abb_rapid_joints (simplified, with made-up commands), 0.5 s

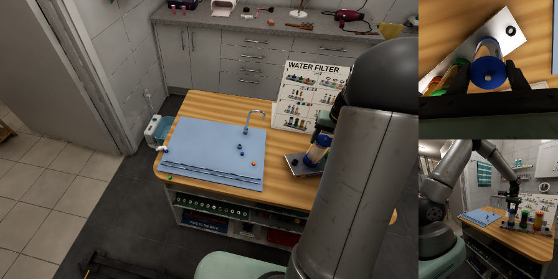R joints -3 30 -22 101 14 52 -14, 541 -125 149, 0 0 -100, 20 98 0, 56. Torso joints 506. Base. Camera 7 167 713, 63 14 -77, 22 -98 0
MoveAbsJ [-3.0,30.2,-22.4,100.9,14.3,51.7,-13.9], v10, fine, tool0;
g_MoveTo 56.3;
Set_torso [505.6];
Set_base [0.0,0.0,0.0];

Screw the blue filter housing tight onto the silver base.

MoveAbsJ [-12.7,33.1,-35.7,100.7,23.4,53.7,40.3], v150, fine, tool0;
g_MoveTo 46.5;
